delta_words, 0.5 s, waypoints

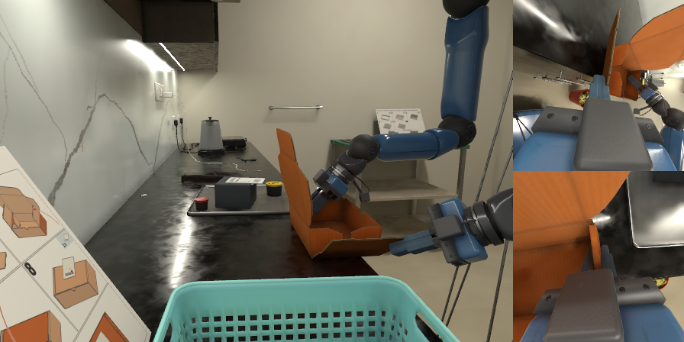R 128 279 887, -66 75 -4, -10 -4 99, 13. L 250 252 581, -72 49 49, -8 -76 65, 0. Base. Camera 1167, 0 18 98, 100 1 0

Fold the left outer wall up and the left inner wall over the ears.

R right 1 down 6 away 1 tipaway 2 tipleft 1 close 10 L left 11 up 20 away 9 tipnear 2
